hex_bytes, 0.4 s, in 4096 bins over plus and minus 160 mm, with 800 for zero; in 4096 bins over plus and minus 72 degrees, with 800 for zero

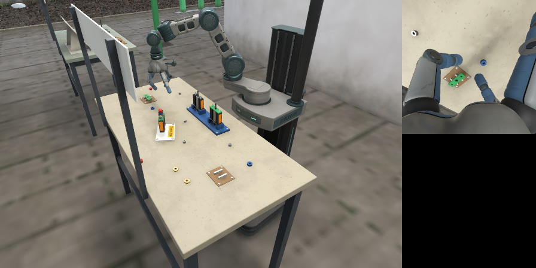R -244 607 1328, 1 100 0, -86 1 -52, 41, tips 0 -30 157, 124 0 138, 0 30 157, -124 0 139. Base. Camera 732, -1 58 81, 100 2 0

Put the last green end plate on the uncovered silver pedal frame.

3C699495D800800800BDB800800800800800800800800800800800800800800800
